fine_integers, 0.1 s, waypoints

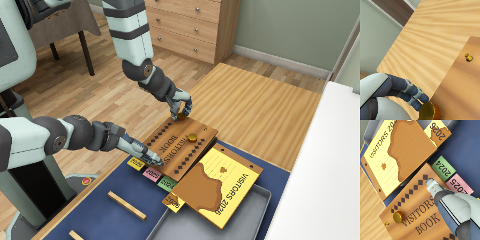R 432 180 145, 21 98 -3, 32 -10 -94, 25, tips 46 87 62, 22 121 81, 4 129 84, -14 119 85. L 398 340 68, -1 -1 -100, -19 -98 1, 31, tips 12 -18 104, 20 -63 105, 5 -62 105, -9 -35 50. Base. Camera 717 -154 595, -40 61 -68, 84 55 1
43190,17956,14507,-16155,-1093,-4301,2525,4647,8712,6200,2214,12139,8068,365,12853,8431,-1448,11895,8544,39764,33979,6808,31215,-2953,-101,3135,1241,-1829,10408,1972,-6262,10544,504,-6185,10528,-862,-3493,5039,0,0,0

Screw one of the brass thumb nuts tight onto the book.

43147,17934,14146,-16337,-1124,-4245,2890,4640,8748,6260,2217,12247,7986,-37,13647,7377,-1439,12145,8189,39912,33914,6845,31034,4830,-176,3094,1252,-1742,10410,1974,-6241,10544,501,-6211,10524,-863,-3447,5363,-1,5,-3
